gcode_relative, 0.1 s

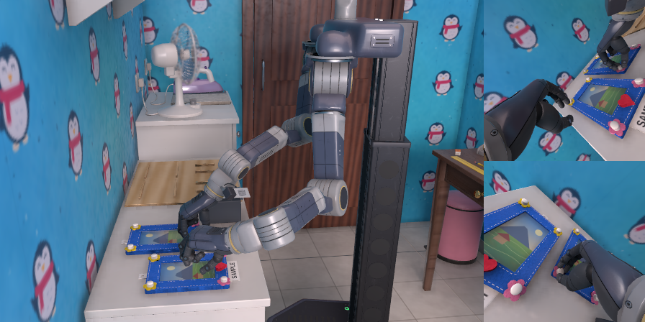R 433 301 30, 1 0 -100, 96 27 1, 8, tips 15 34 125, 23 57 125, 6 55 125, -10 42 57, -21 41 52. L 380 519 91, 40 -15 -91, -85 31 -42, 23, tips 15 -28 124, 23 -65 126, 6 -65 125, -10 -40 66, -22 -39 59. Base. Camera 187 1383 640, 10 -94 -33, -99 -10 0

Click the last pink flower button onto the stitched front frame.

T1 G91 G1 X-0.3 Y-0.4 Z3.6 A0.0 B0.0 C0.0 S0.0
T2 G91 G1 X0.0 Y0.0 Z0.0 A0.0 B0.0 C0.0 S23.0
